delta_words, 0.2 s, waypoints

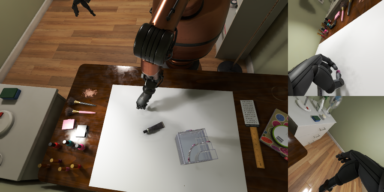R -364 513 756, 0 100 0, -99 0 14, 81, tips 13 -10 103, 18 89 104, 3 90 105, -11 90 102. L -73 796 332, 8 99 -8, 70 0 71, 4, tips 14 -26 90, 15 -50 91, 5 -37 56, -8 -35 50. Camera 817, -8 89 44, 100 9 0

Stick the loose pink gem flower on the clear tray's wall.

R right 0 L up 26 near 1 tipnear 2 ccw 3 tipright 5 close 3t500497499i500501499m500500500r500500500
